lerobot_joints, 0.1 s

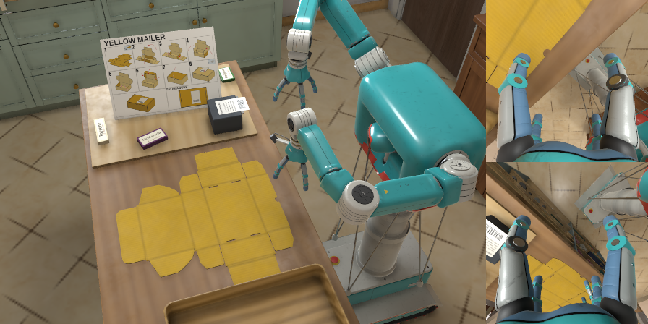R joints 144 79 -114 123 -51 81 149, 336 -248 210, 0 0 -100, 0 100 0, 126, tips 0 -73 123, 72 0 123, 0 72 123, -72 0 123. L joints 95 26 -62 91 -85 102 -5, 418 7 118, 0 0 -100, 0 -100 0, 126, tips 0 73 123, 73 0 123, 0 -73 123, -73 0 123. Torso joints 364. Base. Camera 869 999 1329, -18 -65 -73, -96 28 -2
{"right_j1.pos": 143.5, "right_j2.pos": 78.7, "right_j3.pos": -113.9, "right_j4.pos": 123.4, "right_j5.pos": -50.8, "right_j6.pos": 80.9, "right_j7.pos": 149.0, "right_grip.pos": 100, "right_thumb_x.pos": 0.0, "right_thumb_y.pos": -72.6, "right_thumb_z.pos": 123.2, "right_index_x.pos": 72.4, "right_index_y.pos": 0.0, "right_index_z.pos": 123.3, "right_middle_x.pos": 0.0, "right_middle_y.pos": 72.4, "right_middle_z.pos": 123.3, "right_ring_x.pos": -72.4, "right_ring_y.pos": 0.0, "right_ring_z.pos": 123.3, "left_j1.pos": 95.3, "left_j2.pos": 25.9, "left_j3.pos": -61.5, "left_j4.pos": 90.9, "left_j5.pos": -85.4, "left_j6.pos": 101.7, "left_j7.pos": -4.9, "left_grip.pos": 100, "left_thumb_x.pos": 0.0, "left_thumb_y.pos": 72.7, "left_thumb_z.pos": 123.1, "left_index_x.pos": 72.8, "left_index_y.pos": 0.0, "left_index_z.pos": 123.1, "left_middle_x.pos": 0.0, "left_middle_y.pos": -72.8, "left_middle_z.pos": 123.1, "left_ring_x.pos": -72.8, "left_ring_y.pos": 0.0, "left_ring_z.pos": 123.1, "t1.pos": 364.5, "forward.pos": 0.0, "left.pos": 0.0, "turn_left.pos": 0.0}

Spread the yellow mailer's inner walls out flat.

{"right_j1.pos": 132.5, "right_j2.pos": 81.1, "right_j3.pos": -98.7, "right_j4.pos": 124.0, "right_j5.pos": -53.4, "right_j6.pos": 86.7, "right_j7.pos": 153.7, "right_grip.pos": 100, "right_thumb_x.pos": 0.0, "right_thumb_y.pos": -72.5, "right_thumb_z.pos": 123.2, "right_index_x.pos": 72.3, "right_index_y.pos": 0.0, "right_index_z.pos": 123.3, "right_middle_x.pos": 0.0, "right_middle_y.pos": 72.3, "right_middle_z.pos": 123.3, "right_ring_x.pos": -72.3, "right_ring_y.pos": 0.0, "right_ring_z.pos": 123.3, "left_j1.pos": 97.0, "left_j2.pos": 26.8, "left_j3.pos": -62.8, "left_j4.pos": 91.7, "left_j5.pos": -84.1, "left_j6.pos": 100.5, "left_j7.pos": -4.3, "left_grip.pos": 100, "left_thumb_x.pos": 0.0, "left_thumb_y.pos": 72.7, "left_thumb_z.pos": 123.1, "left_index_x.pos": 72.8, "left_index_y.pos": 0.0, "left_index_z.pos": 123.1, "left_middle_x.pos": 0.0, "left_middle_y.pos": -72.8, "left_middle_z.pos": 123.1, "left_ring_x.pos": -72.8, "left_ring_y.pos": 0.0, "left_ring_z.pos": 123.1, "t1.pos": 343.0, "forward.pos": 0.2, "left.pos": 0.0, "turn_left.pos": 0.0}
